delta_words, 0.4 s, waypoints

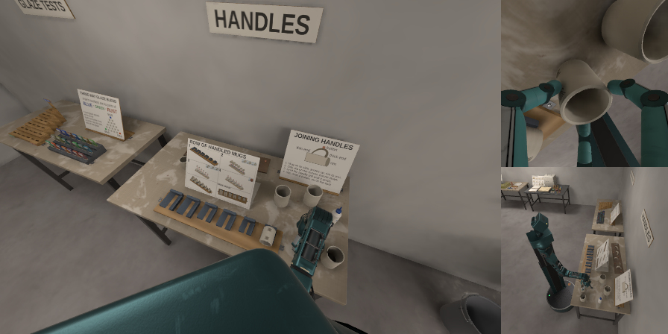R 236 801 259, 0 94 -34, -3 -34 -94, 71, tips 0 -44 152, 38 22 152, -37 22 152. Base. Head 70 48. Camera 884, 0 74 67, 100 0 0

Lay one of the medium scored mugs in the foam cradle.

R up 11 close 17t500519495i477486492m522487493 B500500500 E500500
